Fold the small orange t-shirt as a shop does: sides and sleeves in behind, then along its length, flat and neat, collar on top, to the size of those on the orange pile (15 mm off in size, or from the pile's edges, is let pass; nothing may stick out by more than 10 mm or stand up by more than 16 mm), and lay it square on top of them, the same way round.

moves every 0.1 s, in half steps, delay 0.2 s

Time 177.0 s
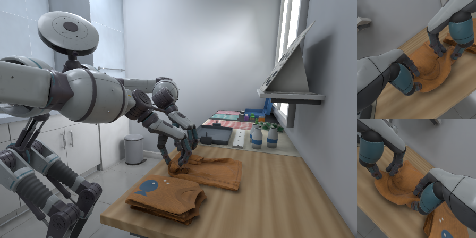C511 R495577432509600505599492494032t521531653i530584655m506584655e397500338 L505576465505600491413508549030t521468653i530417655m505418654e473513599

Ri500499500
Rt500501500
L500502500
R497502501 L497502501
R497504501 L497502501e500494500
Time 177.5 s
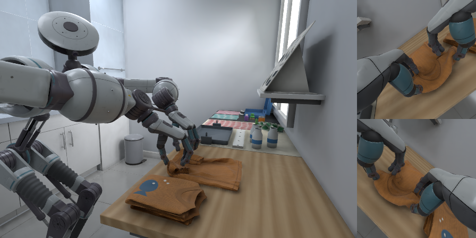C511 R495576432509600505599492494041t521527653i530589655m506588654e397500338 L505576465505600491413508549041t521472653i530411654m505412654e473513599

R496504502 L497502501
R496504502 L497504501
R493506503 L492508502
R489510502501502503500 L488510504501500503500
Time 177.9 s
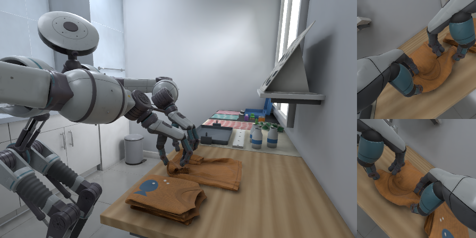C511 R494577432509600505599492494040t521528653i530588655m506588654e397500338 L504577465505600491413508549041t521472653i530411654m505412654e473512599

R485512504502502504500 L484512506502500504500
R481512506502500504500 L481512506502500504500
R478512507e493508495 L479512505
R475510507499500504500e497510498 L478510507502500504500
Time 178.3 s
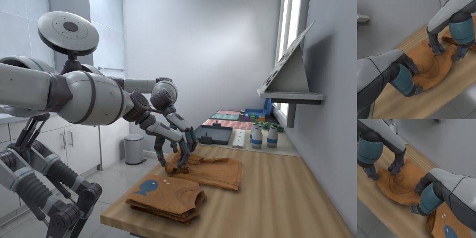C511 R492579433507600505600493493040t521528653i530588655m506588654e397501338 L501579466503600492413506549041t521472653i530411654m505412654e473514600

R474508509501500506500 L474508509501500506500
R472504510501500506500 L470506508501500506500
R467506509501500506500 L466508511501500506500e497496508
R467504509501500506500 L467504509501500506500
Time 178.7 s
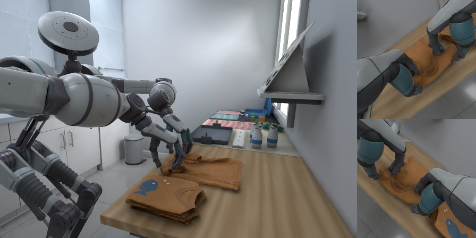C511 R486581434504600506600496494040t521528653i530588655m506588654e396502338 L496581468500600493413504549041t521472653i530411654m505411654e472515601

R467504509501500506500 L467502509502500504500
R466502511502500504500 L467500509502500504500
R464500509502500504500 L464500509501500506500
R464498509501500506500 L464498509501500506500
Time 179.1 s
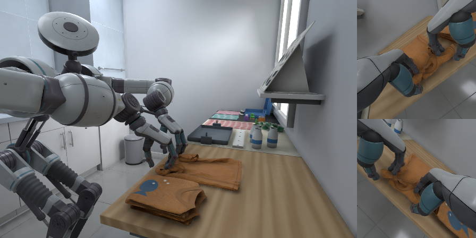C511 R479582436501600507600500494040t521528653i530588655m506588654e394502337 L489582470497600494413500549041t521472653i530411654m505411654e471514602

R469498510503500507500 L467498509503502507500e498492503
R474496509501500506500 L474498509e498488503
R483494508 L483496508502500504500
R488490506501500503500 L488490506
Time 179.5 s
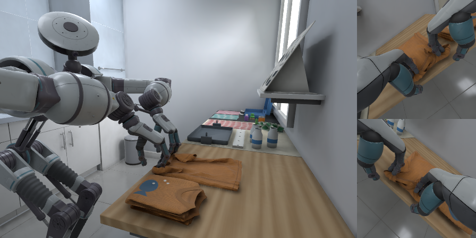C511 R472582438497600508600503493040t521528653i530588655m506588654e392502336 L482582472493600495413497550041t521472653i530411654m505411654e471514604

R494480505 L492478504
R494470505e497492501 L495468504
R494458505e496490499 L495460504
R495452504 L495452504
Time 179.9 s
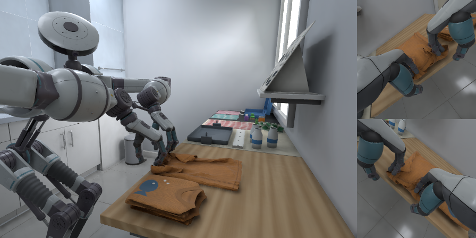C511 R469578440496600508600505493040t521528653i530588655m506588654e391500336 L479578473492600495413495549041t521472653i530411654m505411654e470512605

R499444502 L498444503
R499452502 L499452502
R502472501 L500472500
hold
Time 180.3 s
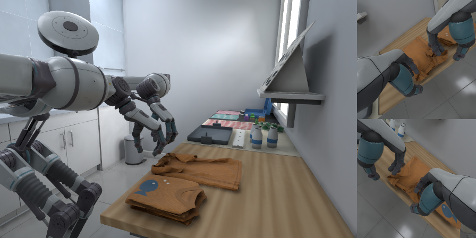C511 R468568440496600508600505493040t521528653i530588655m506588654e390497336 L478568474492600495413495549041t521472653i530411654m505411654e469507606

hold
R500500500
hold
R499494497t500496500i500503500m500503500 L503500499500504500500t500503500i500498500m500497500
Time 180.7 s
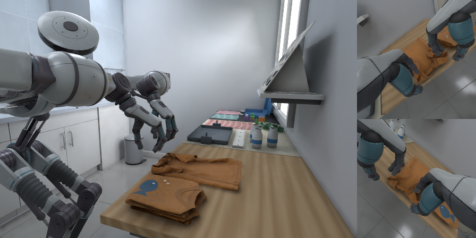C511 R469566441496600508600505493040t521528653i530588655m506588654e390495336 L479566474492600496413495549041t521472653i530411654m505411654e469505606

R501484491498498499500i500504500m500504500 L511498495500510500500
R500470486497498501500 L518494491503516499500i500498500e501488498
R499458480496498499500 L526490487504524498500e502482494
R500448476496498499500 L533488484504530498500
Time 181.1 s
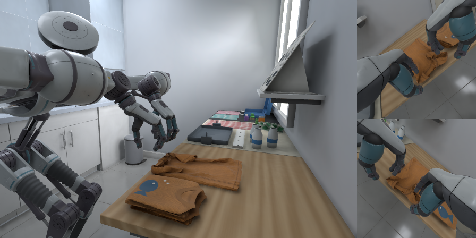C511 R469564439496600508600504494046t521525653i530591655m506591654e389494336 L480566473492600496416495553045t521475653i530410654m505409654e469505606

R500442471496498499500 L536488483504532498500
R500442471493498500500 L536490483505532496500
R501444474493496500500e477488494 L533490484505532496500
R501452477e482494498 L529490486502528497500
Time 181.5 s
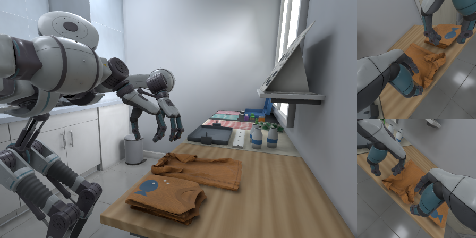C511 R469553434496600504600504495048t521524653i530592655m506592654e383491334 L487563470493600502429494570046t521475653i530409654m505408654e470502605

R501462481497498501500 L525492488501522498500
R501472488 L517494492501516498500
hold
R501498498498500499500
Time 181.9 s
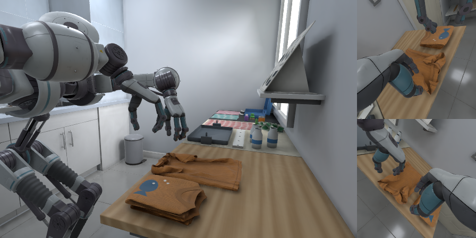C511 R469543429496600501600504497048t521524653i530592655m506592654e379489333 L493561467496600505444493582046t521475653i530409654m505408654e471502602

hold
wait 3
R499500497
R501500496
R500500493500502500500
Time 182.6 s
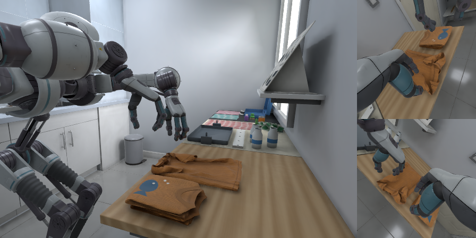C511 R469542429497600500600503497048t521524653i530592655m506592654e378488333 L493561467496600505445493583046t521475653i530409654m505408654e471502602

R500498493
R500498490499502502500
R501498488497502501500e492494497
R500498486498502499500e487492498
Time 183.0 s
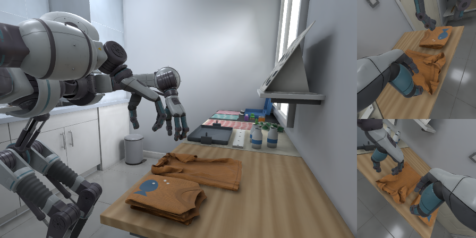C511 R469542427497600500600503496048t521524653i530592655m506592654e377489333 L493561467496600505445493583046t521475653i530409654m505408654e471502602

R501496484498504499500e487490498
R501498481e485494497
R500496478500504500500e484496499
R499498477500504500500e481498496
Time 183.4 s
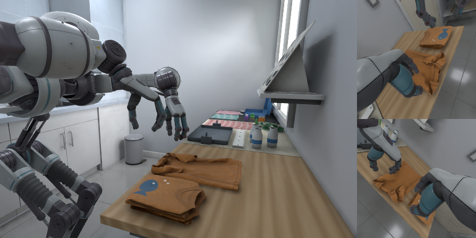C511 R469542424497600499600503494048t521524653i530592655m506592654e375487333 L493561467496600505445493583046t521475653i530409654m505408654e471502602

R500496476498504499500e481496496
R500496476498504499500e481492499
R501496474498504499500e481494499
R500496471497506501500e482496498
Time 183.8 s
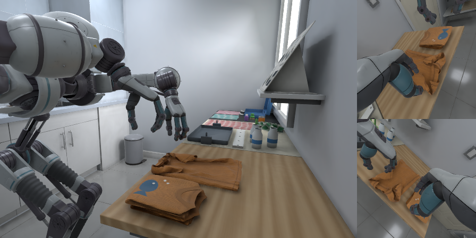C511 R469541420497600499600503492048t521524653i530592655m506592654e371487332 L493561467496600505445494583046t521475653i530409654m505408654e471502602

R499494470500506500500e478498497
R497496469500506500500e473496496
R497496469e473498496
R498496467498506499500e475502495
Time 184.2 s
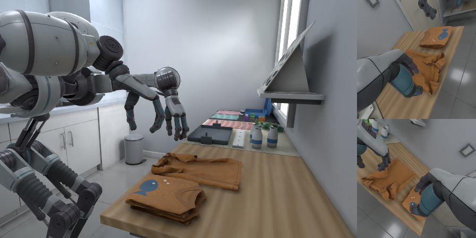C511 R469540414497600498599503488048t521524653i530592655m506592654e366486331 L493561467496600505445494583046t521475653i530409654m505408654e471502602

R497496466500506500500e473502496
R497498466500506500500e472502495
R495496465501506498500e470500498
R495496465501506498500e472506498
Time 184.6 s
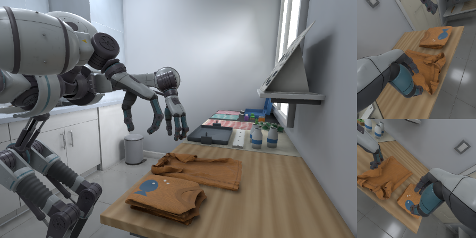C511 R468539407497600498599502484048t521524653i530592655m506592654e361486330 L493561467496600505445494583046t521475653i530409654m505408654e471502602

R495498465501506498500e472506498 L500500500
R495500465502508501500e472506495
R495500465503508499500e475512497
R495502465503506499500e469512496
